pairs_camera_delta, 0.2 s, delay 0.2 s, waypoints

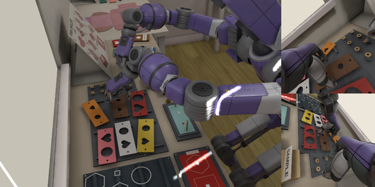R -57 -115 1150, 7 77 63, -45 59 -67, 9, tips 17 30 106, 18 64 107, 7 44 74, -10 40 66. L -90 25 1052, 6 77 63, 98 -15 9, 43, tips 15 -7 125, 15 -86 126, 6 -44 74, -10 -40 66. Base. Camera 717, -7 -77 -63

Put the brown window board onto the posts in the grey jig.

R: position x=+0 y=+0 z=+0 rotation rx=+0.1 ry=+0.5 rz=+0.4 thumb thumb_x=+0 thumb_y=+0 thumb_z=+0 index index_x=+0 index_y=+0 index_z=+0 middle middle_x=+0 middle_y=+0 middle_z=+0 ring ring_x=+1 ring_y=+0 ring_z=+0 | L: position x=+0 y=+15 z=+12 grip=-1 thumb thumb_x=+0 thumb_y=+0 thumb_z=+0 index index_x=+0 index_y=-1 index_z=+0 middle middle_x=+0 middle_y=+0 middle_z=+0 ring ring_x=+0 ring_y=+0 ring_z=+0 | base forward=+0 left=+1 turn_left=+0.0
